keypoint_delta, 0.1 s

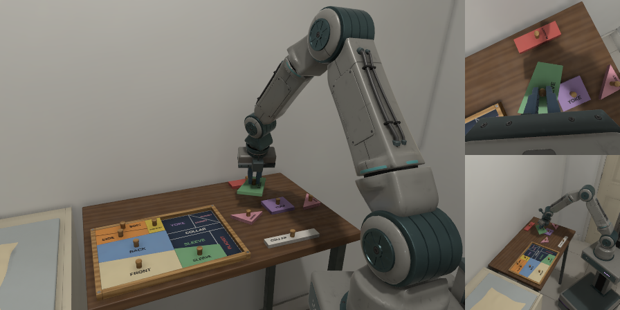R 78 462 979, -2 94 35, 100 0 6, 14. Base. Camera 554, 1 36 93, 100 -2 0

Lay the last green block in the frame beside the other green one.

R486500469485500486455500499 B500500500
